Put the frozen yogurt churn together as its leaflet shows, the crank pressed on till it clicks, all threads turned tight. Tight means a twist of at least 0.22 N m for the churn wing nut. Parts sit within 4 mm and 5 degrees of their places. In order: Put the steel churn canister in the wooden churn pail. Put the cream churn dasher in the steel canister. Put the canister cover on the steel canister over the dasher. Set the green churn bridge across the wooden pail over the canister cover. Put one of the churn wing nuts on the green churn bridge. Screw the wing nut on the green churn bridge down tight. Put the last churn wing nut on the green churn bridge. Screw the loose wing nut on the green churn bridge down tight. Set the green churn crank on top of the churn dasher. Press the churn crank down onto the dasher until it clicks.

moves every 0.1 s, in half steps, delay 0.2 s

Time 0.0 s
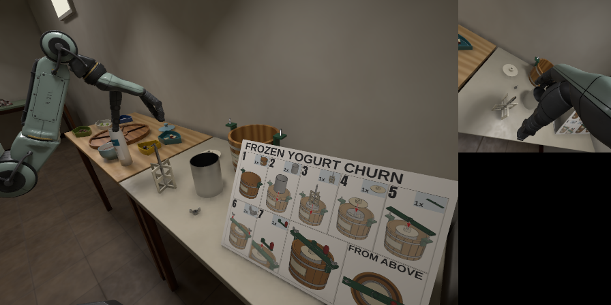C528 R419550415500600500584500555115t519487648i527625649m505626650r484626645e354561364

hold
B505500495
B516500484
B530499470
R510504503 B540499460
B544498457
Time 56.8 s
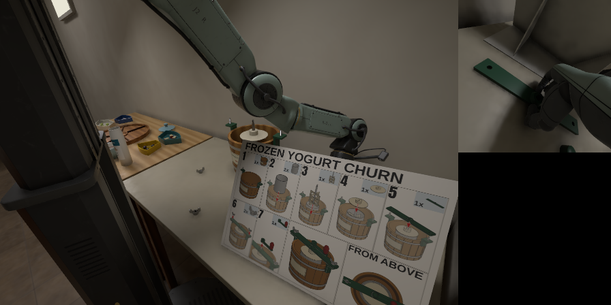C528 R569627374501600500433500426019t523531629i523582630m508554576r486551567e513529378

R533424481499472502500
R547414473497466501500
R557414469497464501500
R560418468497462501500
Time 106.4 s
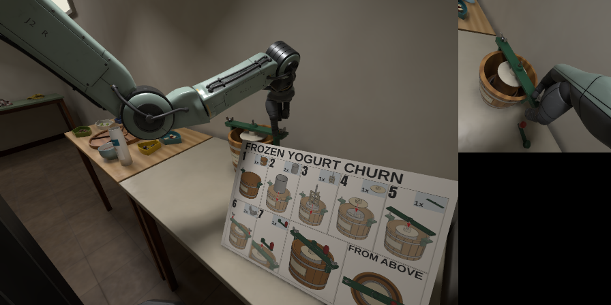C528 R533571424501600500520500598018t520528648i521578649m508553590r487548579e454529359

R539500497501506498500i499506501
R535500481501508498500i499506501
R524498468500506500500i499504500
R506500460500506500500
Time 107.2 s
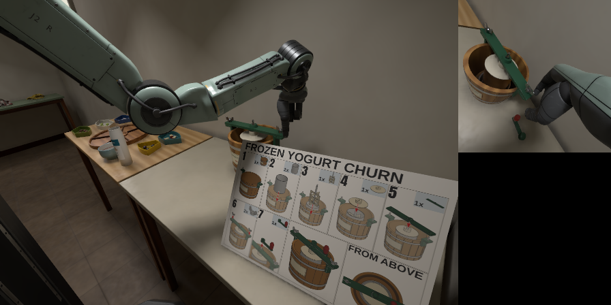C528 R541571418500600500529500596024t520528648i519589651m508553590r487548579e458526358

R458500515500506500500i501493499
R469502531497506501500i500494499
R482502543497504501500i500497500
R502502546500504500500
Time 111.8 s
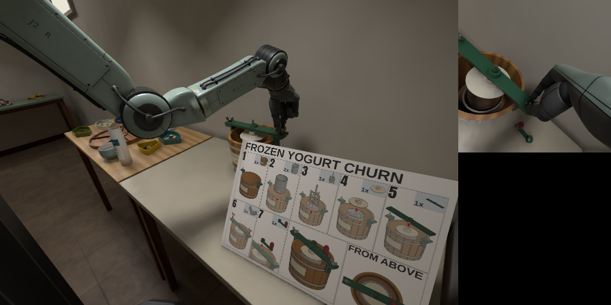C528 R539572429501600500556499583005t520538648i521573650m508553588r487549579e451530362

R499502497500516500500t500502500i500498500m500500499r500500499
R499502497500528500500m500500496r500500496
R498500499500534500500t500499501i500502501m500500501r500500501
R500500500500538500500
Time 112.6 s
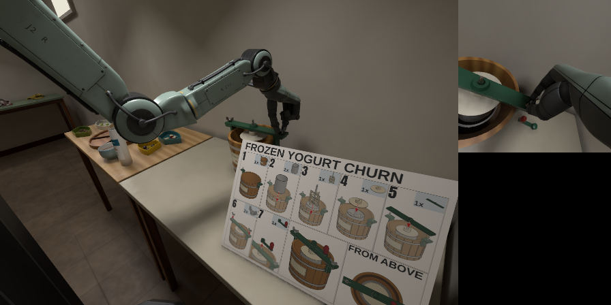C528 R539572429500600500585500553006t520538649i521574651m508553589r487549580e445532363

R499500502498564499500
R499500502498566499500
R500498500498568499500t502502500i499499499
R500498500498570499500t503502500
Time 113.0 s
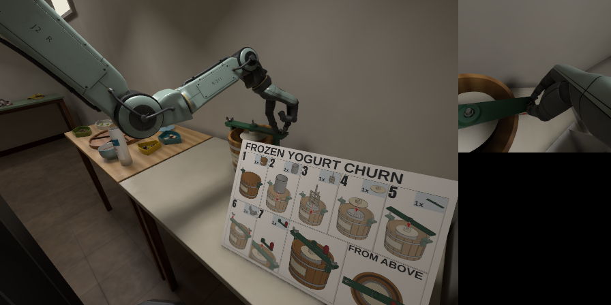C528 R539572429500600501600500507007t517537648i521574651m508553589r487549580e443532368

R500498500498570499500t504503500
R500498500500572500500t505503500
R500498500500566500500t506503500
R500498500498556499500t508504500
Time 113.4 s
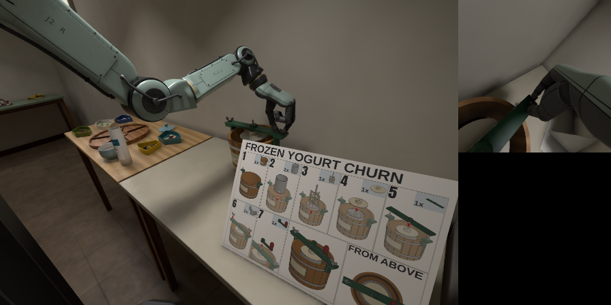C528 R539572429501600500589500455008t516537649i521575650m508553589r487549580e446526378

R498498499497540501500t509504500i499498500
R499498497499518502500t511505500
Rt513505499
R499498497500502500500
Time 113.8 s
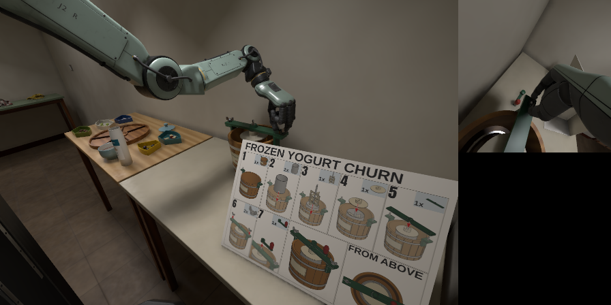C528 R539572429501600500568499427008t513537649i521575650m508553589r487549580e453516387

Rt515506499
Rt515506499
R498498499500488500500t516502499i498502499
R498498499500474500500t516498499i497507499
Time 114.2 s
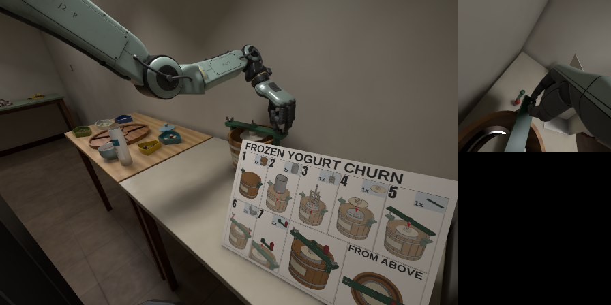C528 R539572429501600500568500427008t515536649i521574651m508553589r487549580e454515388

R500496500500468500500t516493498i496512498
R502492501500468500500t515487499i496517499
R501486503501480498500t511484499i496519498
R501482503500494500500t500484500i499512500
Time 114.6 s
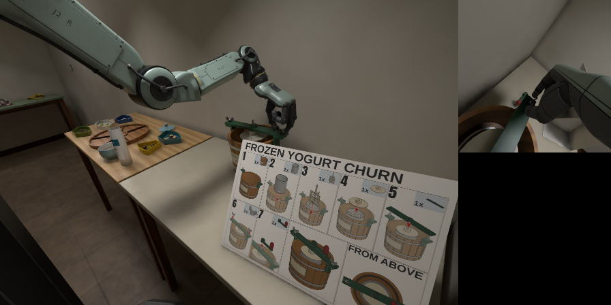C528 R539572428500600500582500443018t526531648i520583649m508553589r487549580e450520383

R499478502t490488501i500508501
R500472500t488490502i501506502
R498480499t491491501i501508501
Rt496491500i501509500
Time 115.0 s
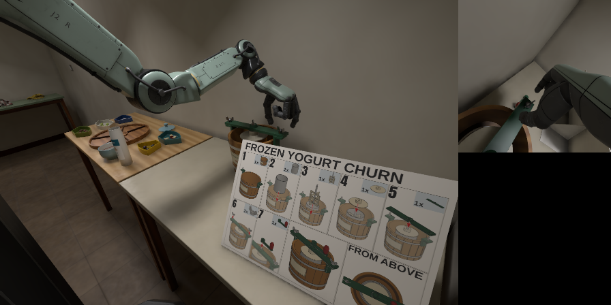C528 R539567429501600500585499447043t526513648i519599649m508553589r487549580e449522382

Rt498490500i500510500
Rt499489500i500511500
Rt500489500i500510500
Ri501507500m500500502
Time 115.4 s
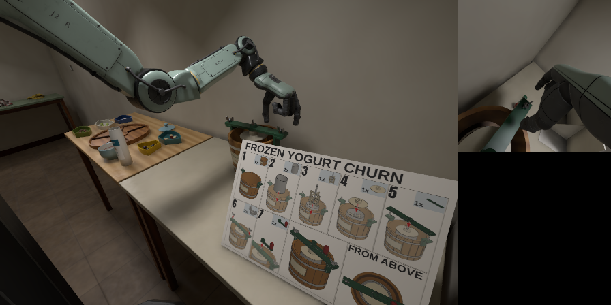C528 R539566429500600500585499447061t519502649i519611650m508553589r487549580e449522382

Rt500495500i504505500m499502519
Rt500496500i508504500m498518543
Rt500495499i508504499m499555554
Ri507503499m501568539
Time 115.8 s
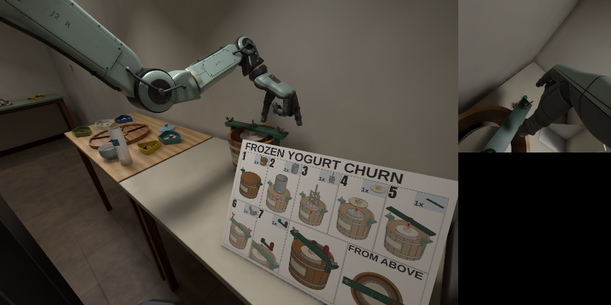C528 R539566429500600500585499447077t519491649i522621650m507553601r487549580e449522382

Rm502548515
Rm502526502
hold
hold
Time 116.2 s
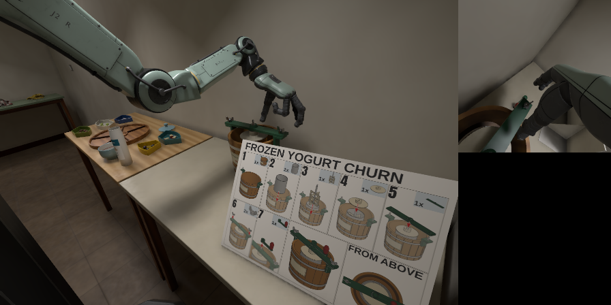C528 R539566429500600500585499447113t519487648i530620651m508618650r487549580e449522382

hold
R496500499 B501500500
R494500500 B503500499
R492500497 B504500498
R491500497 B505500498
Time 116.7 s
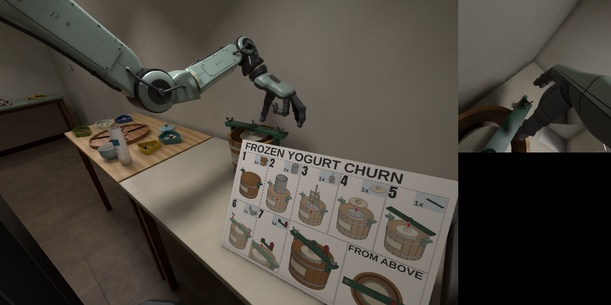C528 R539566429501600500585499447115t519487648i530620651m508626650r487549580e449522382

R488500498 B506500498
R484500498500498500500 B507500498
R482500498 B508500497
R480500497 B510500497
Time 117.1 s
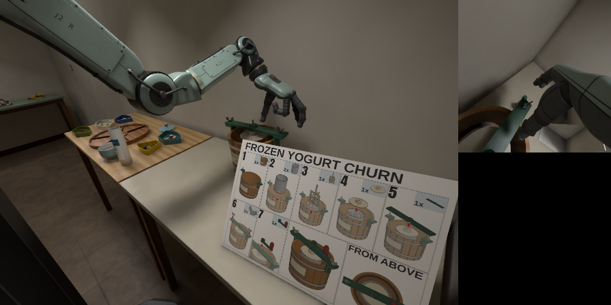C528 R539566428501600500585499447115t519487648i530620651m508626650r487549580e450523382

R478500496 B511500496
R477500498 B511500496
R473502497500498500500 B512500496
R471500498 B513500496
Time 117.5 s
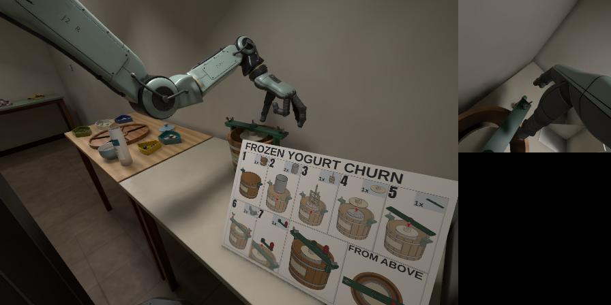C528 R539565428501600500585499447115t519487648i530620651m508626650r487549580e451526381

R469500498500498500500 B514500495
R469500498 B514500495
R466500499499498502500 B515500495
R465500499 B515500495
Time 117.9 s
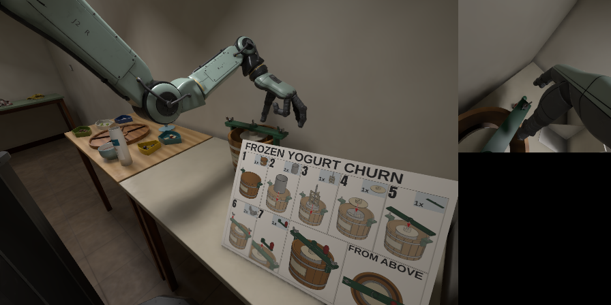C528 R539566428501600500585499447115t519487648i530620651m508626650r487549580e452529380

R465500499500498500500 B516500495
R463502498 B516500495
R463500499499498502500 B516500494
R463500497499498502500 B516500494
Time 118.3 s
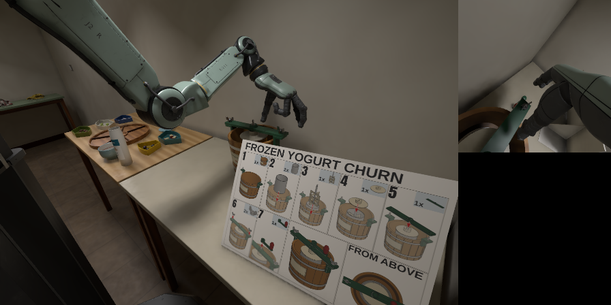C528 R539566428501600500585499447115t519487648i530620651m508626650r487549580e454532379

R463500499500498500500 B517500494
R460502500500498500500 B517500495
R463500499499498502500 B517500495
R463500499499498502500 B516500494
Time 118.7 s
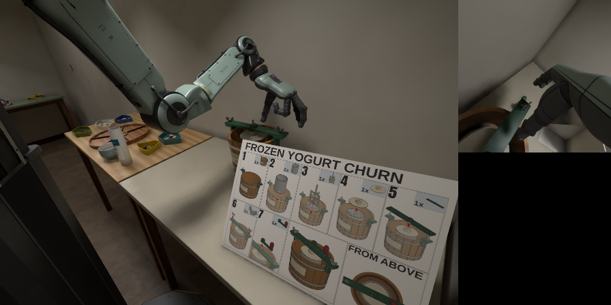C528 R539566427501600500585499447115t519487648i530620651m508626650r487549580e457535378

R465500498500498500500 B516500494
R463500498500498500500 B515500495
R463500500 B515500495
R466500501499498502500 B515500495
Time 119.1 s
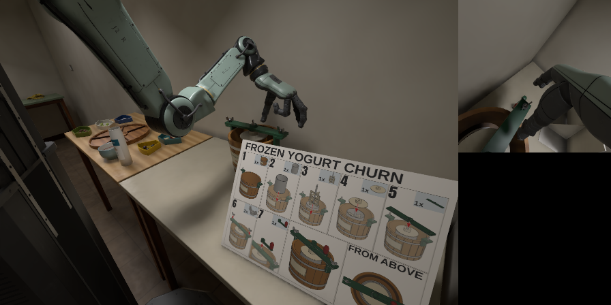C528 R540566428501600500584499446115t519487648i530620651m508626650r487549580e459537377

R467500499499496502500 B514500495
R471500500 B513500496
R471500501500498500500 B513500496
R471500501 B512500496
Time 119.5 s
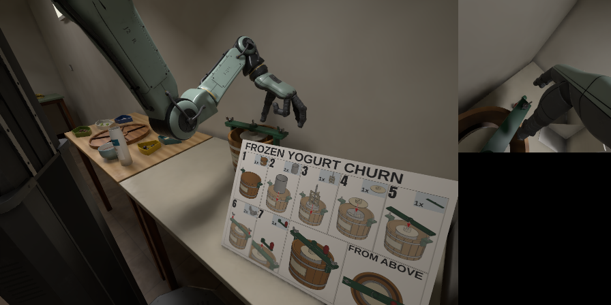C528 R539566428501600500585500447115t519487648i530620651m508626650r487549580e462539376

R475500500 B511500496
R477500500500498500500 B510500497
R478500499 B509500497
R480500499 B508500497
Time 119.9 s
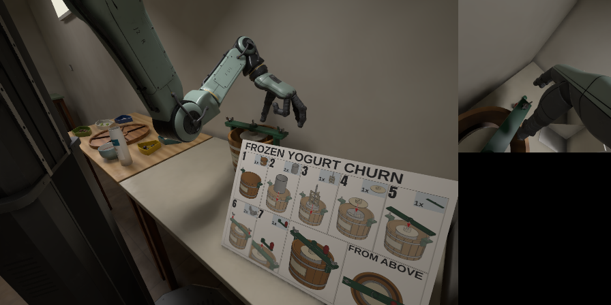C528 R539566428501600500585499447115t519487648i530620651m508626650r487549580e464540376

R484500500 B507500498
R487500501500498502500 B505500498
R489500502 B504500499
R489500502 B503500499
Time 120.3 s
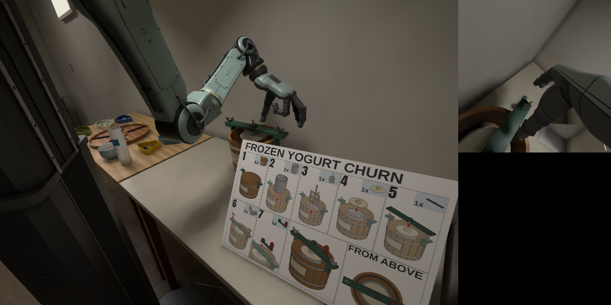C528 R539566428501600500585499447115t519487648i530620651m508626650r487549580e466541375

B502500500
R498498501
R498498501
hold
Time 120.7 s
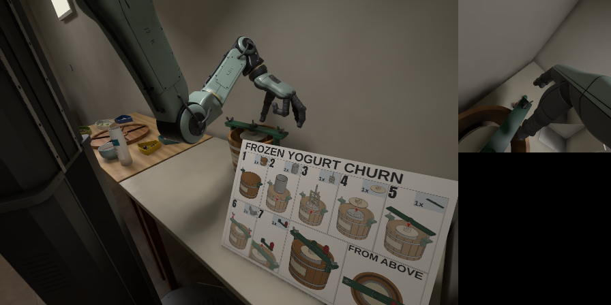C528 R539566429500600500585500447115t519487648i530620651m508626650r487549580e467541375

hold
hold
R507494487501498502500t500507501i501501499m500497499
R517488471501496502500t500510501i501497499m500494499
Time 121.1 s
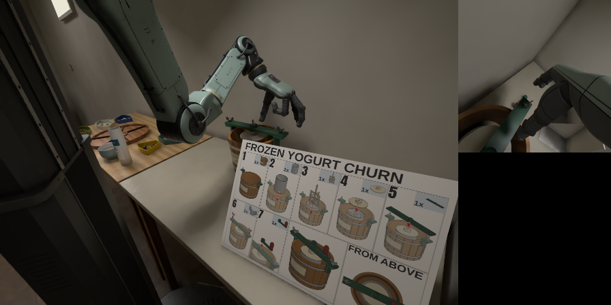C528 R538566429500600500585500447115t519487648i530620651m508626650r487549580e467541375

R533482448503490505500t500512501i501495499m500491500
R546478429506484510500t500511500i500494498m500490500
R555476416505482512500t500511500i500493499m500489500
R560478412504482509500t500511500i500491500m500489500
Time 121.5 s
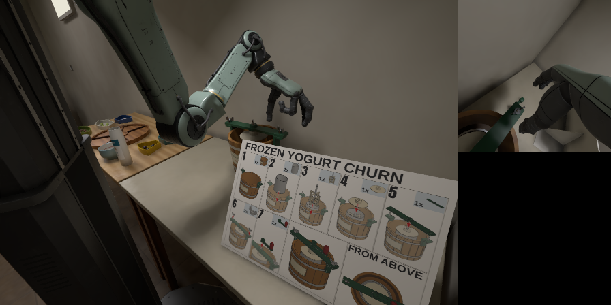C528 R544563421497600502588504452099t520499649i531614650m508618650r487549580e467542372

R562482412504484509500t500511500i500490500m500489500
R562484412504486511500t500511500i500489500m500489500
R566486413504490511500t500508500i500489500m500489500
R568492413504496509500t500502500i500495500m500495500
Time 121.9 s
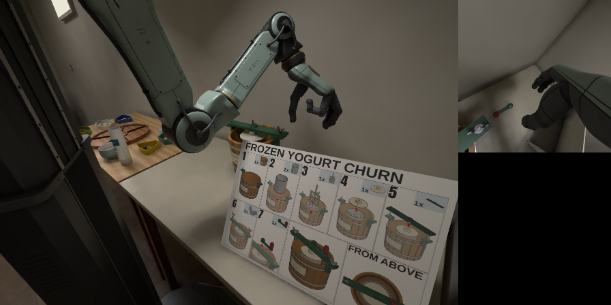C528 R556558401487599505593514465072t520512649i531603650m508604650r487549580e472542366

R569498416504506509500t500501500i500496500m500495500
R572504421502516509500i500499500m500499500
R570512430502526509500t500502500i500498500m500498500r500500497
R563518441502532507500t500501500m500499500r500499500
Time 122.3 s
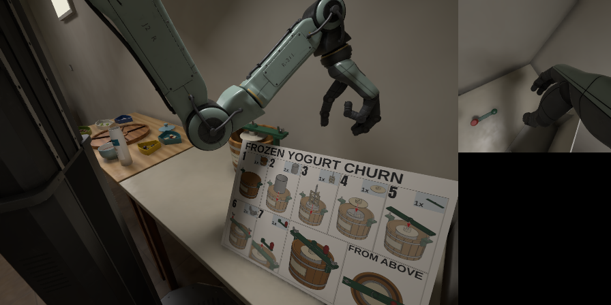C528 R573557380478597509590524464059t520517649i531595650m508595650r487549580e487538361

R552522455501536504500t500503500i500498500m500498500r500500499
R543524467501538502500t500501500i500499500m500499500r500500502
R534526477500538500500
R527528484500538500500t500499500
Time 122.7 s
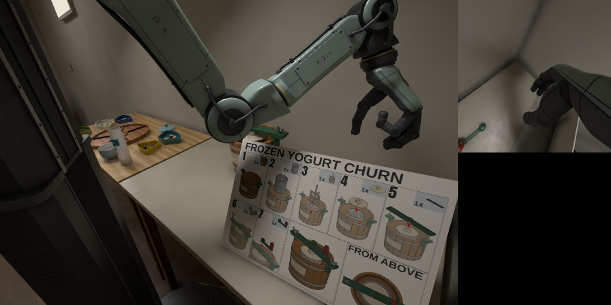C528 R584561370476595517578530445055t520519649i531593650m508594650r487548579e495535360

R521528489500538500500
R518530494500538500500
R512532501498538500500
R507532506499536498500
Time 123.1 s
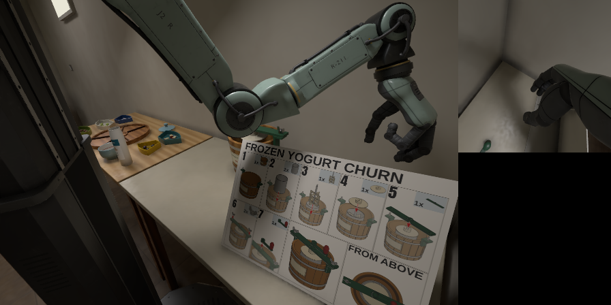C528 R591567367481595524559531425056t520519649i531593650m508594650r487548580e500532359

R501532513497536497500
R494536517496536499500
R486538523496536499500
R479542528494536499500
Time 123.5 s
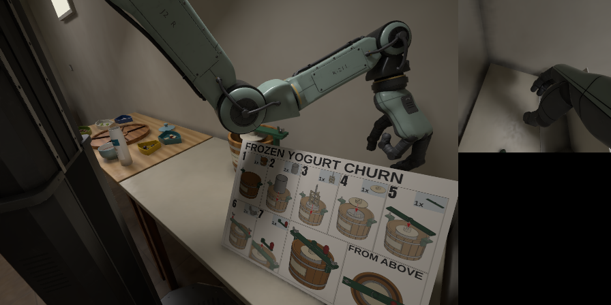C528 R592575369489596527535529411056t520519649i531593650m508594650r487548580e502531361

R470546538492536498500
R462550548492536498500
R451552558490536500500
R441554564489534502500
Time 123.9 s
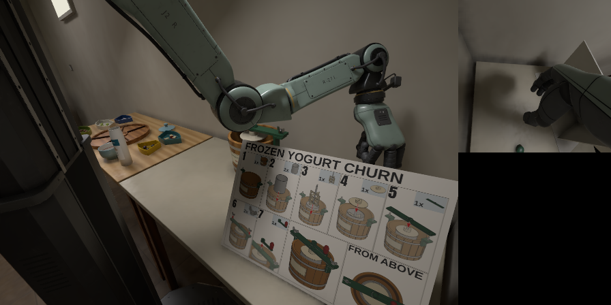C528 R587585376498597525509525404056t520519649i531593650m508594650r487548580e500532365

R437554567489530502500
R436554569489528502500
R437552567489526502500
R438548563491524504500
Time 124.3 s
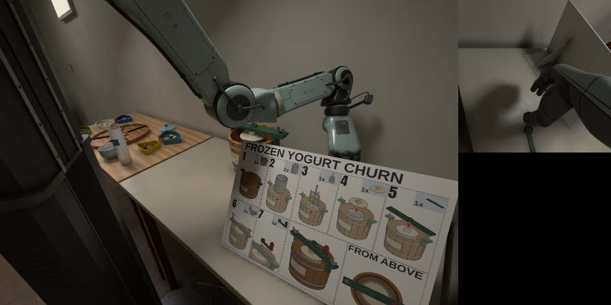C528 R574597390503599516485516403056t520519649i531593650m508594650r487548580e496532373

R451540550493522504500
R467530533495516503500
R486516515500508502500
hold
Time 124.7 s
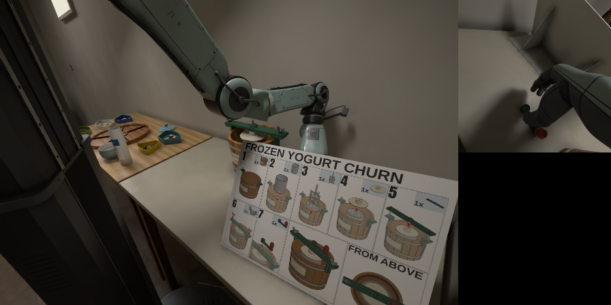C528 R562607402503600508467508406056t520519649i531593650m508594650r487548580e496530381

hold
hold
R500500500500500500500
hold
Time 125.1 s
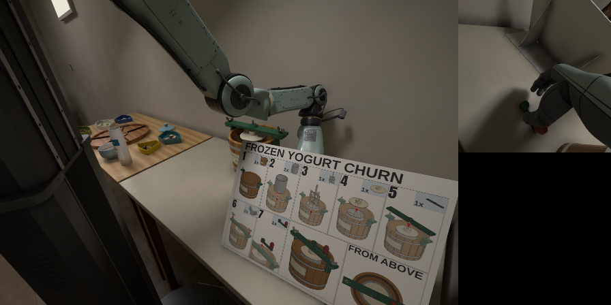C528 R561608403503600508465508407056t520519649i531593650m508594650r487548580e497529382

R500510500t500504500i500496500m500497500
R500528500t500507500i500493500m500493500
R500542500t500510500i500490500m500490500
R502546500t500511500i500489500m500489500
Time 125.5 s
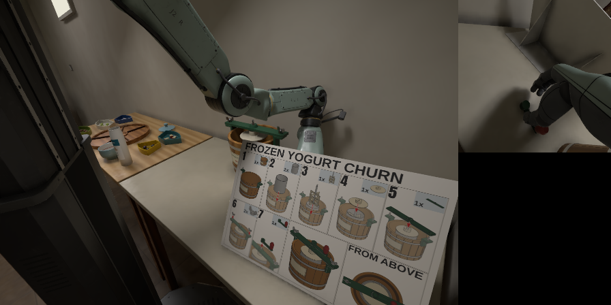C528 R561610403503600508465508407052t520520649i531591650m508592650r487548580e497529383

R500540500t500511500i500489500m500489500
R500526500t500511500i500489500m500489500
R500514500t500510500i500494500m500490500
Rt500504500i500494500m500495500
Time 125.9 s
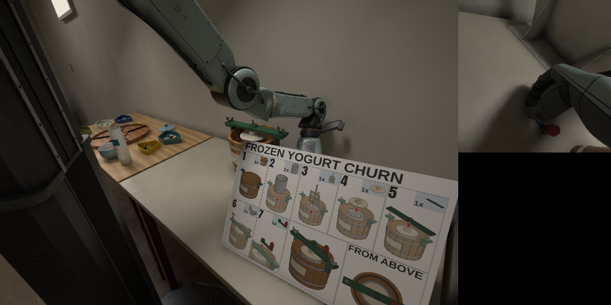C528 R561619403503600508465508407026t520533649i531578650m508579650r487548580e501526385

Rt500507497i499496498m500497498r500500499
Rt502524491i498489496m499490495r500500497
R500502500t504537484i497483493m499484492r500500496
Rt505538483i497482493m499482491
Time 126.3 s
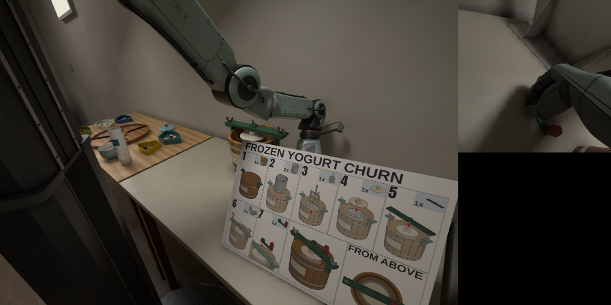C528 R561620403503600508465508407018t520536649i531573650m508574650r487548579e501525386

Rt504530488i497485494m499485493r500500496
Rt503526490i497486495m499486494
Rr500500497
Rm500487494r500501497
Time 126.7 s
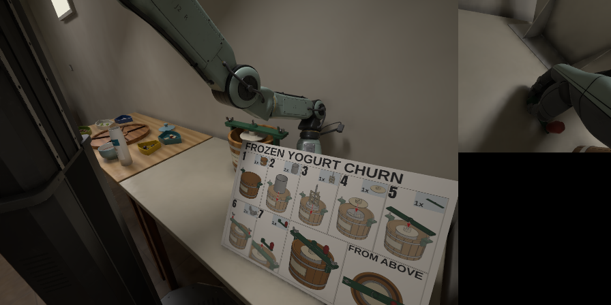C528 R561621403503600508465508407014t519540648i531573650m507574649r487548575e501525386

hold
Rt504525491i498486495r500501497
hold
Rt504524491r500501497
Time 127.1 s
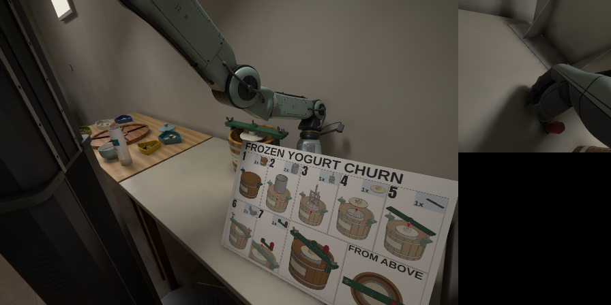C528 R561621403503600508465508407014t519540648i530573650m507574649r487549571e501525386

hold
R500494500
R500480500r500501499
R500462500500492500500
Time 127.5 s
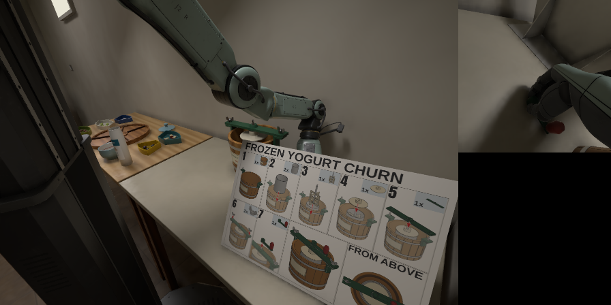C528 R561620403503600508465508407014t519540648i531573650m507574649r487550568e501525386

R496450501500478500500
R493446502502470499500t504529489i497484494m500485493
R489448504502466499500t504532486i497482493m500483492
R486452505500462500500t505536484i497480492m499481491
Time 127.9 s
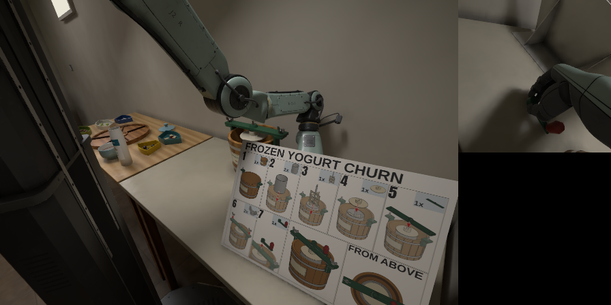C528 R561612404502600508476509403014t519540648i531573650m507574649r487551567e496530383

R488458505500462500500
R488460505502462500500t505535484
R486462505502462500500t505533485m500483491
R485464505500462500500
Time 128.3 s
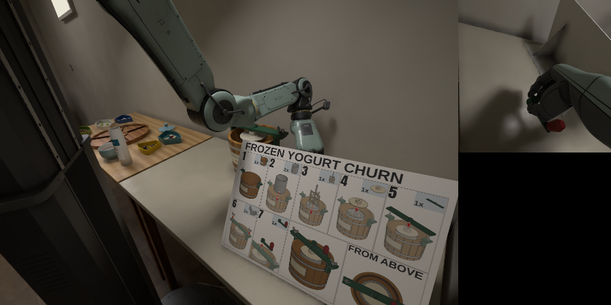C528 R558601405500600510503510401013t519541647i532572649m507573649r487551567e485536378

R485466505500462500500t505531487i495481493m500484492
R484466506502462500500
R484468506502462500500
R485468505502464500500t505530487i497481492m500485492
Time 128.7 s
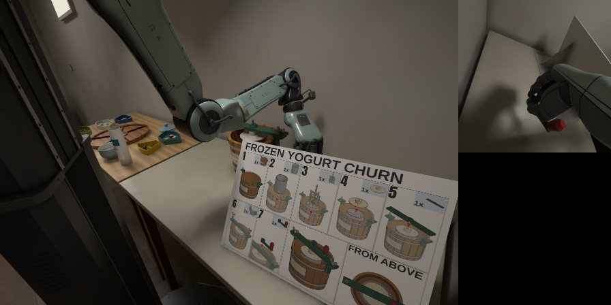C528 R554593406496599510533511406013t519541647i531573650m507573649r487551567e477540373

R485468505501464502500t505529488
R482470506501462502500i497482493
R482472506502462500500
R483472504502464500500
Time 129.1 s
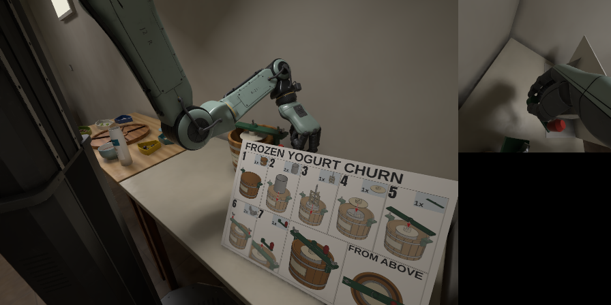C528 R550586407493599510558512420013t519541647i532572649m507573649r487551567e471542368

R481470504501464502500
R480472506501462502500
R480474506501462502500
R478472505501464502500
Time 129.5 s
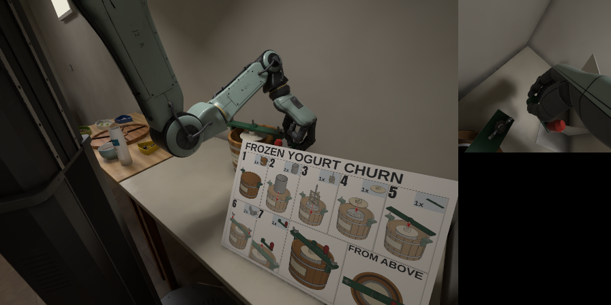C528 R546579408489599508579514440013t519541647i532572650m507572649r487551567e465544364

R476474505503464505500
R476474507503462505500
R474474504501462502500
R470476503501464502500i496482493
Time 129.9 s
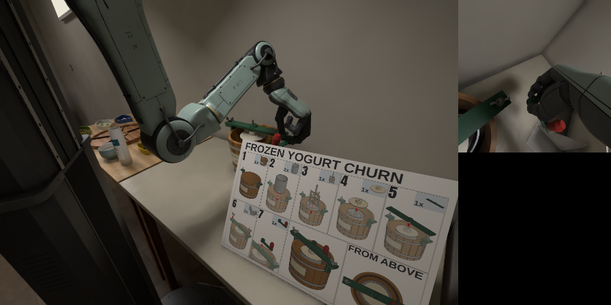C528 R541573409485599506592516465013t519541647i532572650m507573649r487551567e461545360

R468478505501464504500
R464478506501462506500
R460480505501462506500
R454482503499464506500
